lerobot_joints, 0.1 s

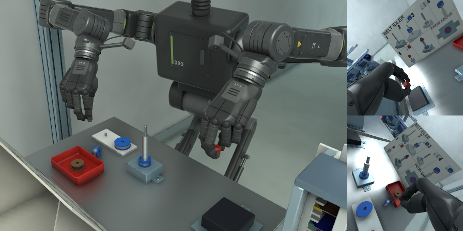R joints 114 29 -90 95 -105 69 -130, 576 -39 117, 4 2 -100, 93 36 5, 0, tips 15 42 124, 23 51 126, 6 52 125, -10 41 60, -21 40 55. L joints -46 129 69 78 101 -66 15, 614 328 183, 0 0 -100, -98 19 0, 10, tips 14 -34 124, 24 -59 125, 7 -59 126, -10 -43 56, -22 -42 51. Torso joints 191. Camera 1181 540 588, -76 -42 -49, -50 86 5
{"right_j1.pos": 114.1, "right_j2.pos": 29.0, "right_j3.pos": -90.3, "right_j4.pos": 95.5, "right_j5.pos": -105.3, "right_j6.pos": 68.5, "right_j7.pos": -129.6, "right_grip.pos": 0, "right_thumb_x.pos": 14.8, "right_thumb_y.pos": 41.9, "right_thumb_z.pos": 124.0, "right_index_x.pos": 23.5, "right_index_y.pos": 50.5, "right_index_z.pos": 125.8, "right_middle_x.pos": 6.4, "right_middle_y.pos": 51.7, "right_middle_z.pos": 124.9, "right_ring_x.pos": -10.3, "right_ring_y.pos": 41.2, "right_ring_z.pos": 60.1, "right_little_x.pos": -21.3, "right_little_y.pos": 40.3, "right_little_z.pos": 54.6, "left_j1.pos": -46.4, "left_j2.pos": 128.5, "left_j3.pos": 69.3, "left_j4.pos": 78.0, "left_j5.pos": 100.5, "left_j6.pos": -65.6, "left_j7.pos": 14.6, "left_grip.pos": 10, "left_thumb_x.pos": 14.2, "left_thumb_y.pos": -34.5, "left_thumb_z.pos": 123.7, "left_index_x.pos": 23.9, "left_index_y.pos": -59.2, "left_index_z.pos": 125.4, "left_middle_x.pos": 6.7, "left_middle_y.pos": -59.3, "left_middle_z.pos": 125.6, "left_ring_x.pos": -10.1, "left_ring_y.pos": -43.1, "left_ring_z.pos": 55.6, "left_little_x.pos": -22.1, "left_little_y.pos": -41.8, "left_little_z.pos": 50.8, "t1.pos": 191.1}

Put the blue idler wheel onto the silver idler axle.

{"right_j1.pos": 110.0, "right_j2.pos": 30.1, "right_j3.pos": -93.6, "right_j4.pos": 98.6, "right_j5.pos": -111.9, "right_j6.pos": 65.9, "right_j7.pos": -123.4, "right_grip.pos": 0, "right_thumb_x.pos": 15.1, "right_thumb_y.pos": 45.0, "right_thumb_z.pos": 123.0, "right_index_x.pos": 22.9, "right_index_y.pos": 48.4, "right_index_z.pos": 125.1, "right_middle_x.pos": 6.3, "right_middle_y.pos": 50.8, "right_middle_z.pos": 124.5, "right_ring_x.pos": -10.5, "right_ring_y.pos": 41.5, "right_ring_z.pos": 59.8, "right_little_x.pos": -20.4, "right_little_y.pos": 40.2, "right_little_z.pos": 55.3, "left_j1.pos": -46.5, "left_j2.pos": 128.5, "left_j3.pos": 69.2, "left_j4.pos": 78.0, "left_j5.pos": 100.5, "left_j6.pos": -65.5, "left_j7.pos": 14.6, "left_grip.pos": 0, "left_thumb_x.pos": 13.6, "left_thumb_y.pos": -42.2, "left_thumb_z.pos": 121.2, "left_index_x.pos": 22.8, "left_index_y.pos": -54.8, "left_index_z.pos": 124.1, "left_middle_x.pos": 6.7, "left_middle_y.pos": -55.6, "left_middle_z.pos": 124.2, "left_ring_x.pos": -10.2, "left_ring_y.pos": -43.4, "left_ring_z.pos": 55.6, "left_little_x.pos": -21.5, "left_little_y.pos": -41.4, "left_little_z.pos": 51.1, "t1.pos": 191.8}
